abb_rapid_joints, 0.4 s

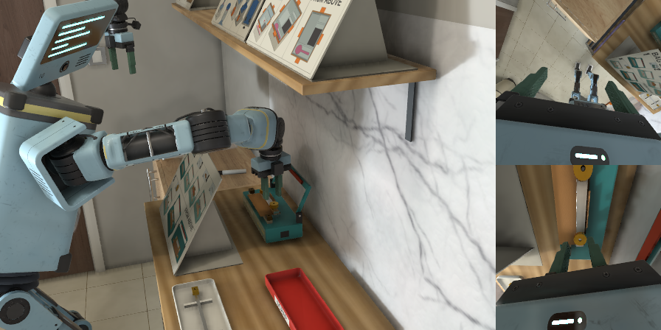R joints 131 47 -124 76 -72 73 126, 576 -389 121, 0 0 -100, 98 -22 0, 33. L joints 148 34 -85 86 -60 115 -120, 451 192 456, 0 0 -100, 0 -100 0, 110. Torso joints 437. Base. Camera -401 -1426 799, 60 70 -38, 74 -67 -5
T_ROB_R: MoveAbsJ [131.0,47.2,-124.4,76.4,-72.4,72.9,125.6], vmax, fine, tool0;
T_ROB_R: g_MoveTo 33.4;
T_ROB_L: MoveAbsJ [148.2,34.4,-85.1,86.4,-60.4,114.9,-120.0], vmax, fine, tool0;
T_ROB_L: g_MoveTo 110.0;
Set_torso [436.9];
Set_base [0.0,0.0,0.0];

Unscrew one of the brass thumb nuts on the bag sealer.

T_ROB_R: MoveAbsJ [130.3,46.2,-126.1,74.9,-71.4,71.1,159.6], vmax, fine, tool0;
Set_base [-0.1,0.0,0.0];
